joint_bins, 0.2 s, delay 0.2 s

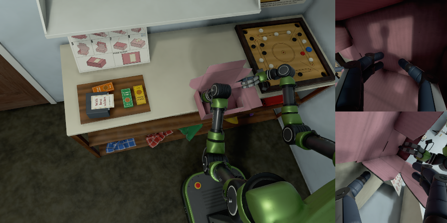R joints 14 25 76 38 -86 -123, 640 -158 821, 0 94 -34, -57 28 77, 88, tips 0 -53 145, 12 52 146, -12 52 147. L joints -17 18 98 -16 -104 -86, 582 35 789, 13 -47 -87, 24 87 -43, 30, tips 0 24 145, 12 -23 146, -12 -23 147. Torso joints 505. Base. Camera 166 510 1900, 34 -17 -93, -24 -97 9

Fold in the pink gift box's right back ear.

125 111 153 127 123 135 177 128 128 128 128 128 128 128 128 128 128 128 128 128 128 128 106 128 129 128 128 128 128 128 128 128 128 128 128 128
